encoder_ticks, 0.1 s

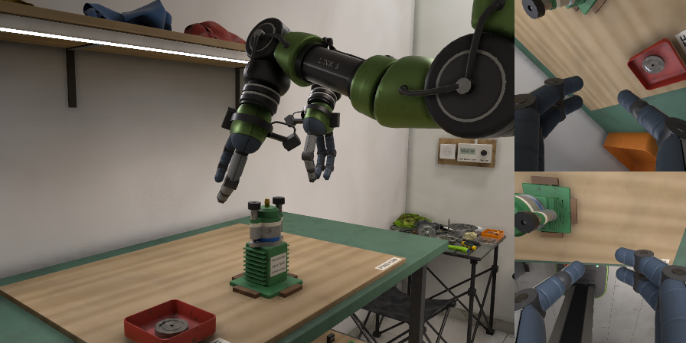R joints -3 24 77 41 -103 93, 605 -129 238, 0 0 -100, 15 -99 0, 32, tips 0 -25 145, 12 24 147, -12 24 147. L joints -11 10 99 -26 -109 -37, 592 173 248, 52 -6 -85, -57 71 -41, 36, tips 0 27 145, 12 -26 147, -12 -26 147. Torso joints 834. Base. Camera 60 715 366, 64 -76 -12, -76 -65 0
2019,2325,2930,2511,878,3102,32,0,-25,145,12,24,147,-12,24,147,1923,2163,3170,1754,803,1625,36,0,27,145,12,-26,147,-12,-26,147,834,0,0,2048

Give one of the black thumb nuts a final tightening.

2100,2254,3060,2510,897,3217,32,0,-25,146,12,24,147,-12,24,147,1953,2172,3161,1998,774,1977,36,0,27,145,12,-26,147,-12,-26,147,834,0,0,2048
